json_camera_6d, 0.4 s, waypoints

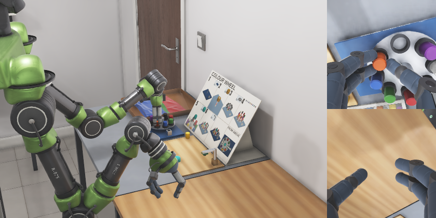R 12 267 1454, 10 89 43, -94 -5 33, 40, tips 0 -29 145, 12 27 146, -12 28 147. L -29 56 2132, 3 93 38, -4 -38 93, 11, tips 0 14 146, 12 -15 147, -12 -13 147. Base. Camera 972, -2 -92 -40
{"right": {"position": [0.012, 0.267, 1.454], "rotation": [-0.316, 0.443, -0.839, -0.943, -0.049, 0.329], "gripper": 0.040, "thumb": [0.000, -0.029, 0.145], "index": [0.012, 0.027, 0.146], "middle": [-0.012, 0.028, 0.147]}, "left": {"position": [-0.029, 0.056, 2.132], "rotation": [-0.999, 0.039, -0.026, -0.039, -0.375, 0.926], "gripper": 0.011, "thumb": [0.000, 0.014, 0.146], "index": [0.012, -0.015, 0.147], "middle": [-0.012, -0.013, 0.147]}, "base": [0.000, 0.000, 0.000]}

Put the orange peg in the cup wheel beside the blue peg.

{"right": {"position": [0.012, 0.267, 1.453], "rotation": [-0.316, 0.444, -0.838, -0.943, -0.050, 0.329], "gripper": 0.039, "thumb": [0.000, -0.029, 0.145], "index": [0.012, 0.027, 0.146], "middle": [-0.012, 0.027, 0.147]}, "left": {"position": [-0.029, 0.056, 2.132], "rotation": [-0.999, 0.040, -0.026, -0.039, -0.376, 0.926], "gripper": 0.019, "thumb": [0.000, 0.019, 0.146], "index": [0.012, -0.020, 0.147], "middle": [-0.012, -0.018, 0.147]}, "base": [0.000, 0.000, 0.000]}
